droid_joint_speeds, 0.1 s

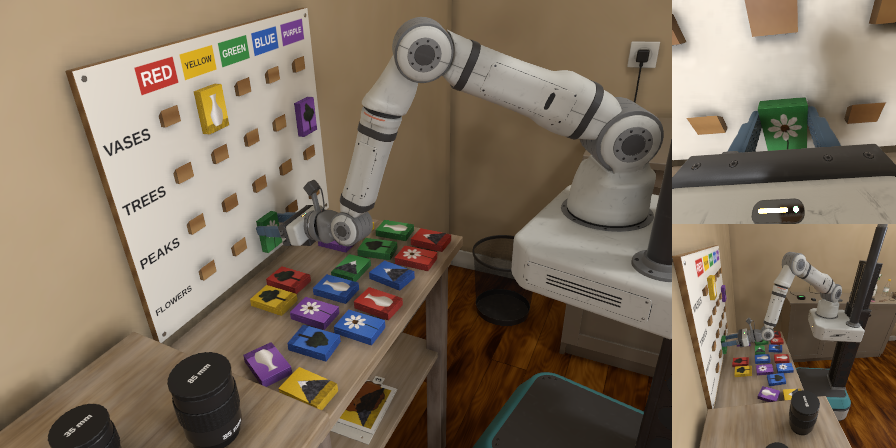R joints -39 58 104 32 -64 -9, 669 361 869, 97 18 -18, 18 -98 0, 55. Torso joints 501. Camera -200 1028 1436, 62 -63 -47, -74 -66 -9

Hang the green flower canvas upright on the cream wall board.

[0.00, 0.00, 0.00, 0.01, -0.02, 0.00, 0.34, 0.000]
